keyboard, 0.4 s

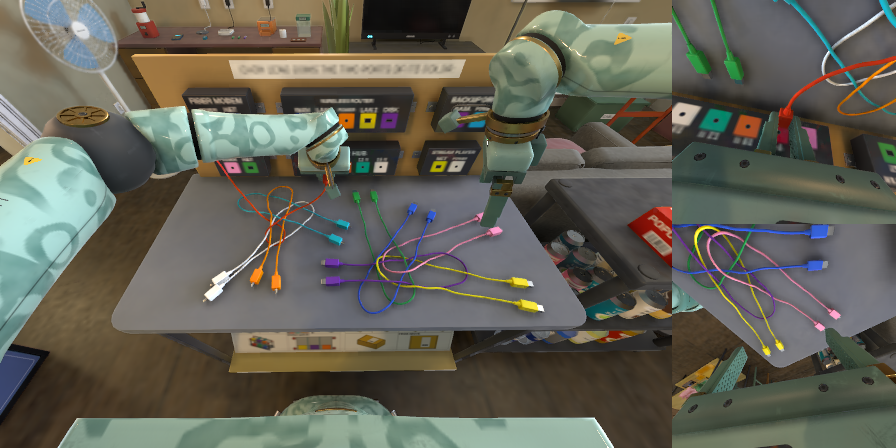R 275 299 304, 19 98 -8, 35 1 94, 110. L -27 401 485, -1 86 51, -100 -1 -1, 16. Base. Head 0 51. Camera 479, 0 78 63, 100 0 0

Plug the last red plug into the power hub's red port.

L> a1 w28 x16
